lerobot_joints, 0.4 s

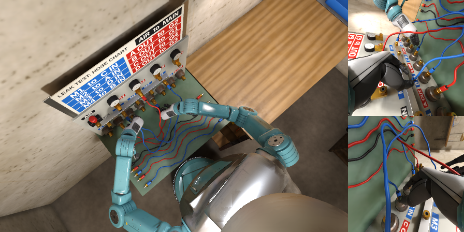R joints 34 21 -43 99 34 -58 -60, 533 -64 966, 68 -11 -72, 2 99 -14, 11, tips 15 28 124, 15 65 126, 7 44 74. L joints 47 30 -41 105 47 -68 -42, 547 116 1066, 56 13 -82, -21 98 2, 11, tips 15 -28 124, 15 -65 126, 7 -44 74. Torso joints 411. Base. Camera 236 106 2104, 19 -16 -97, -64 -77 0
{"right_j1.pos": 34.1, "right_j2.pos": 20.7, "right_j3.pos": -43.2, "right_j4.pos": 99.1, "right_j5.pos": 33.5, "right_j6.pos": -58.0, "right_j7.pos": -60.5, "right_grip.pos": 12, "right_thumb_x.pos": 14.9, "right_thumb_y.pos": 28.4, "right_thumb_z.pos": 124.3, "right_index_x.pos": 14.9, "right_index_y.pos": 65.1, "right_index_z.pos": 125.5, "right_middle_x.pos": 6.7, "right_middle_y.pos": 43.8, "right_middle_z.pos": 73.7, "left_j1.pos": 46.9, "left_j2.pos": 29.7, "left_j3.pos": -40.9, "left_j4.pos": 105.3, "left_j5.pos": 46.6, "left_j6.pos": -68.5, "left_j7.pos": -41.6, "left_grip.pos": 11, "left_thumb_x.pos": 15.1, "left_thumb_y.pos": -28.4, "left_thumb_z.pos": 124.1, "left_index_x.pos": 14.9, "left_index_y.pos": -65.1, "left_index_z.pos": 125.8, "left_middle_x.pos": 6.5, "left_middle_y.pos": -43.6, "left_middle_z.pos": 74.1, "t1.pos": 410.6, "forward.pos": 0.0, "left.pos": 0.0, "turn_left.pos": 0.0}

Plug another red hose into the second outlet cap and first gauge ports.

{"right_j1.pos": 28.7, "right_j2.pos": 21.7, "right_j3.pos": -39.1, "right_j4.pos": 115.3, "right_j5.pos": 20.8, "right_j6.pos": -70.5, "right_j7.pos": -46.3, "right_grip.pos": 0, "right_thumb_x.pos": 16.0, "right_thumb_y.pos": 39.9, "right_thumb_z.pos": 122.1, "right_index_x.pos": 17.1, "right_index_y.pos": 54.5, "right_index_z.pos": 123.3, "right_middle_x.pos": 6.6, "right_middle_y.pos": 43.8, "right_middle_z.pos": 72.7, "left_j1.pos": 46.4, "left_j2.pos": 27.4, "left_j3.pos": -42.0, "left_j4.pos": 114.0, "left_j5.pos": 29.3, "left_j6.pos": -79.5, "left_j7.pos": -22.6, "left_grip.pos": 6, "left_thumb_x.pos": 15.1, "left_thumb_y.pos": -32.4, "left_thumb_z.pos": 123.1, "left_index_x.pos": 15.9, "left_index_y.pos": -59.1, "left_index_z.pos": 123.8, "left_middle_x.pos": 6.5, "left_middle_y.pos": -43.7, "left_middle_z.pos": 74.1, "t1.pos": 410.7, "forward.pos": 0.0, "left.pos": 0.0, "turn_left.pos": 0.0}
